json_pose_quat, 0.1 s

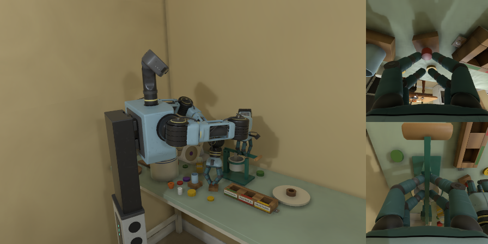R 559 -35 171, 0 0 -100, -94 -35 0, 3, tips 18 -9 130, 19 10 130, -19 9 131, -19 -9 130. L 349 -38 53, -26 -22 -94, 65 -76 0, 17, tips 19 16 131, 19 -17 131, -19 -10 130, -19 10 130. Base. Camera -322 -1136 778, 41 87 -29, 90 -44 -5
{"right": {"position": [0.559, -0.035, 0.171], "rotation": [0.000, 0.821, -0.571, 0.000], "gripper": 0.003, "thumb": [0.018, -0.009, 0.130], "index": [0.019, 0.010, 0.130], "middle": [-0.019, 0.009, 0.131], "ring": [-0.019, -0.009, 0.130]}, "left": {"position": [0.349, -0.038, 0.053], "rotation": [0.059, 0.924, 0.340, -0.164], "gripper": 0.017, "thumb": [0.019, 0.016, 0.131], "index": [0.019, -0.017, 0.131], "middle": [-0.019, -0.010, 0.130], "ring": [-0.019, 0.010, 0.130]}, "base": [0.000, 0.000, 0.000]}

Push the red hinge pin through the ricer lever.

{"right": {"position": [0.560, -0.034, 0.162], "rotation": [0.002, 0.823, -0.568, 0.004], "gripper": 0.000, "thumb": [0.018, 0.009, 0.121], "index": [0.019, -0.020, 0.111], "middle": [-0.019, -0.022, 0.110], "ring": [-0.019, 0.020, 0.111]}, "left": {"position": [0.348, -0.038, 0.053], "gripper": 0.001, "thumb": [0.019, -0.004, 0.122], "index": [0.019, 0.012, 0.116], "middle": [-0.019, 0.012, 0.117], "ring": [-0.019, -0.013, 0.116]}}
